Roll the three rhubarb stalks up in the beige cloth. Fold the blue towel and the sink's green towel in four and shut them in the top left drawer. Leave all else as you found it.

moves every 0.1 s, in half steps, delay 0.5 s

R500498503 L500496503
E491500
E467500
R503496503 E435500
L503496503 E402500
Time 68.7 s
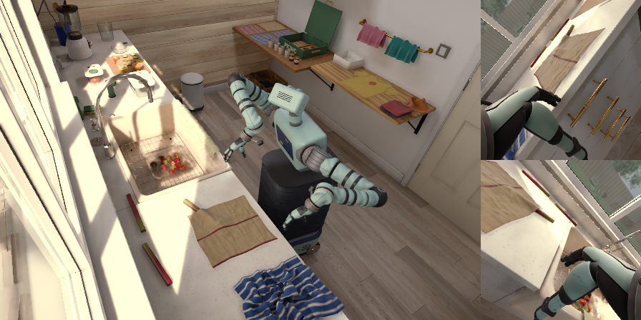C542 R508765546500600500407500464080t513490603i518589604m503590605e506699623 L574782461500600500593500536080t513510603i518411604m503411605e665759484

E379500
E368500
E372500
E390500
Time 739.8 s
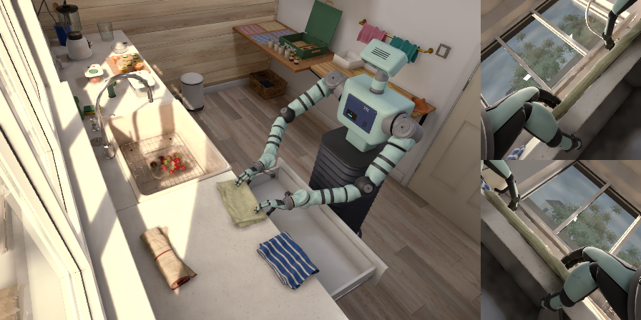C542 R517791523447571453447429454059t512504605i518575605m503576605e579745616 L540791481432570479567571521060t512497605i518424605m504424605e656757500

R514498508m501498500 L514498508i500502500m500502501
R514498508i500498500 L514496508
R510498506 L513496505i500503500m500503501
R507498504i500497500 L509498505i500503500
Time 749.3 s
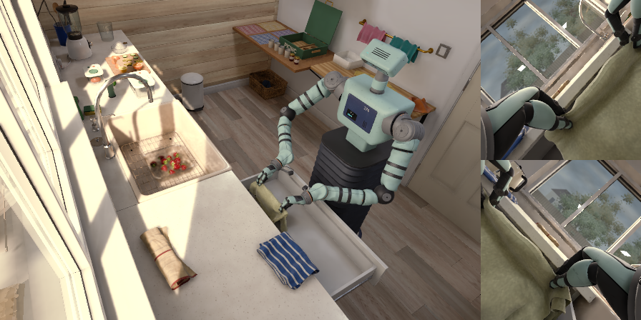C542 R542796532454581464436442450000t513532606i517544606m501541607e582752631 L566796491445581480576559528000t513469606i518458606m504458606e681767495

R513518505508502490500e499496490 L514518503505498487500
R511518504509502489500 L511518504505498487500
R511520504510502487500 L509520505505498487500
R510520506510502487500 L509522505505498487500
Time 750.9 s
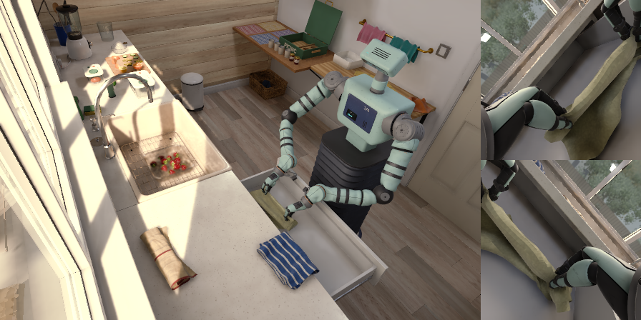C542 R551814535479597485421474444000t513532606i517544606m501541606e584753625 L575814494476596490589526538000t513469606i518458606m504458606e678765494

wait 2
R505482503501500498500 L505482503501500498500
R509468505503500495500 L509468505503500495500
R510460506504500493500e482482508 L510460506502500492500
R510456506506500494500e480480507 L512456507502500492500e499490481
R511458509506500494500e484484507 L512456507504500493500
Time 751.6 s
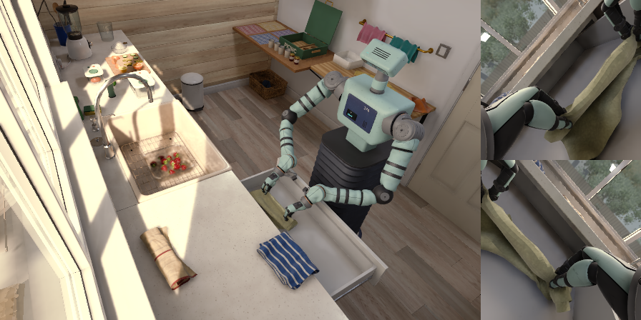C542 R551814535479597485421474444000t513532606i517544606m501541606e584753625 L575815494476596490589526538000t513469606i518458606m504458606e678765494

R514460508504500493500 L512460507504500493500
R513464510504500493500 L514464508501500494500
R515468510506500494500 L516468509501500494500
R517470510505500496500 L517470510504502493500
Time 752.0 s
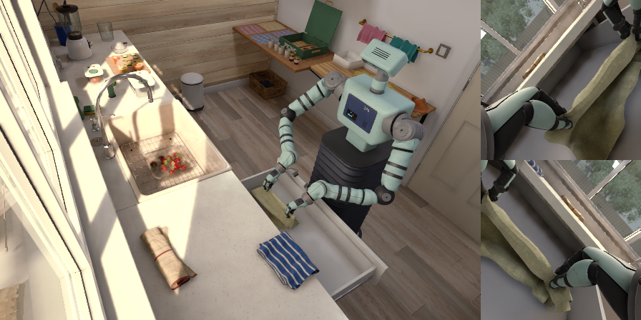C542 R553807536483598488420479444000t513532606i517544606m501541606e581750627 L577807495481598492590521538000t513469606i518458606m504458606e679764491

R519472511505498496500 L519472511504502493500
R521474512504498493500 L521474512501500494500
R521476512504500493500 L521476512501500494500
R522478514505500496500 L523478513504502493500
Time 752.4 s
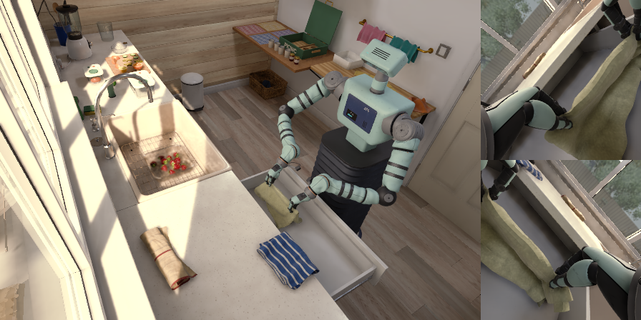C542 R556799538488599491419485443000t513532606i517544606m501541606e579748629 L580799496485599494591516539000t513469606i518458606m504458606e680763489

R524480515505498496500e493492508 L524482514504502493500
R525482516503498495500 L528484516501502494500
R530484517503498495500 L531484517501502494500
R535486519506498494500 L533486518501502494500
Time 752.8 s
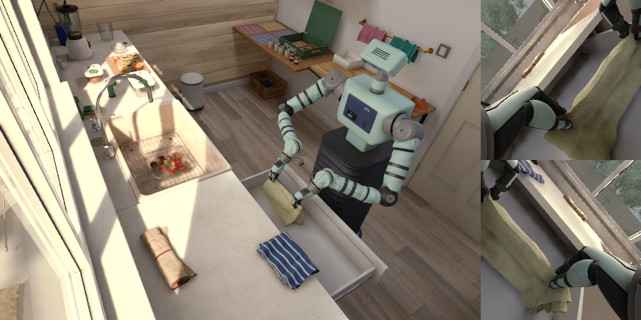C542 R561794540492600494419490442000t513532606i517544606m501541606e578747631 L584794499490599496592511538000t513469606i518458606m504458606e681763489

R536488522506498494500 L535488519502502492500
R530490519503500495500 L533488518e513500498
R526490515502500497500 L526490515502500497500
R516494509 L516494509502500497500
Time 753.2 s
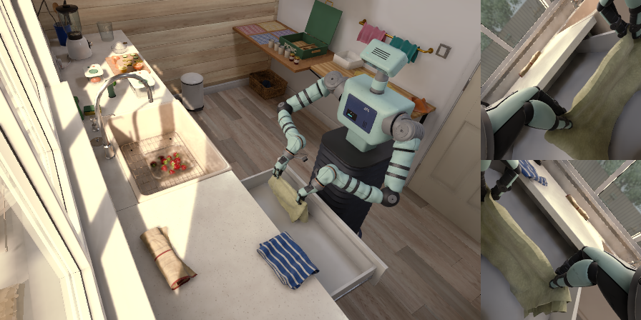C542 R566790543496600497420495440000t513532606i517544606m502540606e577746633 L590791502495600498593506537000t513469606i518458606m504458606e683763489

R504496505503500499500
hold
hold
R502498501
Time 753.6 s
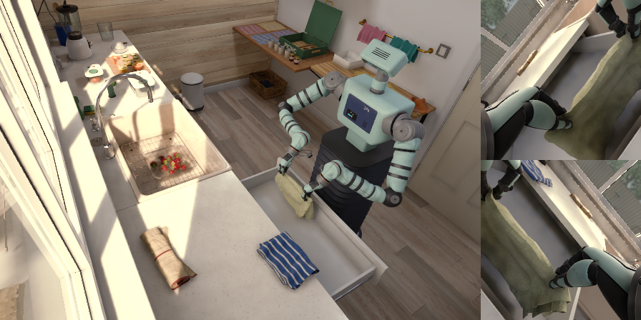C542 R573788547500600499420499440000t513532606i517544606m502540606e578747636 L597789506499600499593502536000t513469606i518458606m504458606e687764489

hold
hold
hold
hold
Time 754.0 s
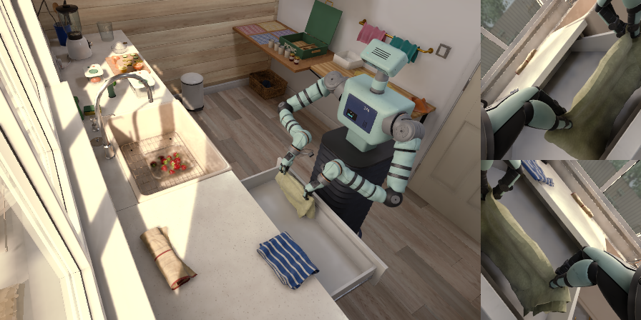C542 R574788548500600500420500440000t513532606i517544606m502540606e578747635 L597789506500600500593500536000t513469606i518458606m504458606e687764489

hold
hold
hold
hold
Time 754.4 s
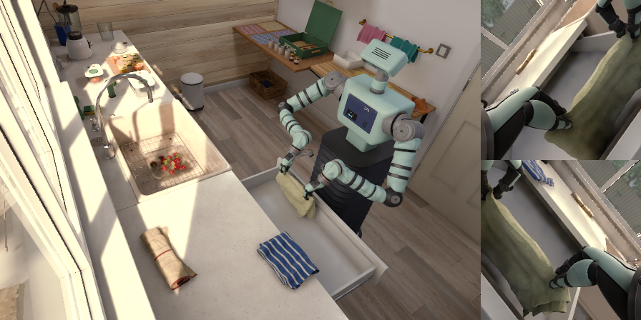C542 R574788548500600500420500440000t513532606i517544606m502540606e578747635 L597789506500600500593500536000t513469606i518458606m504458606e687764489

hold
hold
hold
hold
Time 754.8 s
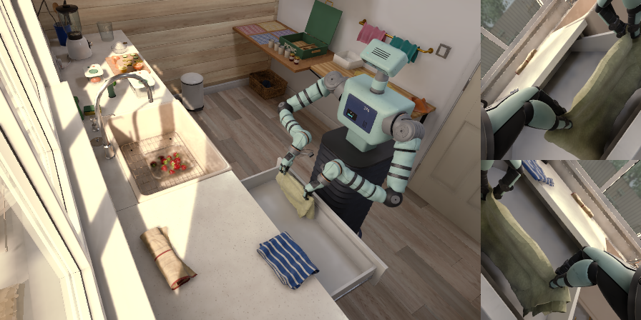C542 R574788548500600500420500440000t513532606i517544606m502540606e578747635 L597789506500600500593500536000t513469606i518458606m504458606e687764489

hold
hold
R500506500 L501506498
R498518499 L499518497501500498500
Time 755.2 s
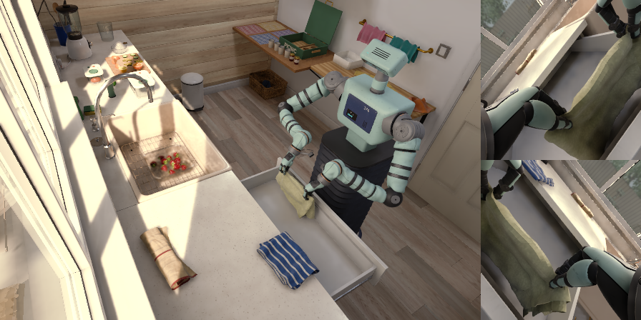C542 R574788548500600500420500440000t513532606i517544606m502540606e578747635 L597789506500600500593500536000t513469606i518458606m504458606e687764489

R497522501501500498500 L498522499
R496518500502500497500 L497520498501500498500
R492514498 L495514497
R491510495501500498500 L491508495500502496500
R488506493502500497500 L488506493
